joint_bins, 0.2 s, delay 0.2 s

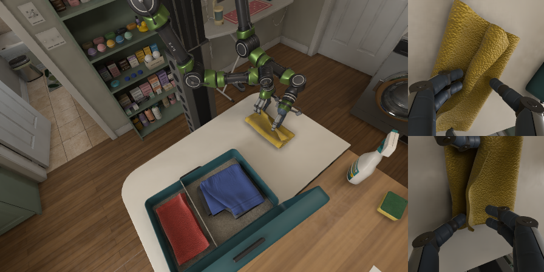R joints -48 11 81 13 -75 134, 397 112 45, 5 -32 -95, 1 -95 32, 31, tips 0 -25 145, 12 23 147, -12 23 146. L joints 2 6 78 66 -76 94, 526 80 47, 5 -42 -91, 28 -86 42, 43, tips 0 31 146, 12 -29 147, -12 -30 147. Torso joints 783. Base. Camera 872 -524 895, -53 27 -81, 60 79 -13

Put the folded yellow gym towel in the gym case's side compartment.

131 125 132 135 132 124 62 128 128 128 128 128 128 128 128 128 121 131 129 114 129 134 89 128 128 128 128 128 128 128 128 128 128 128 128 128
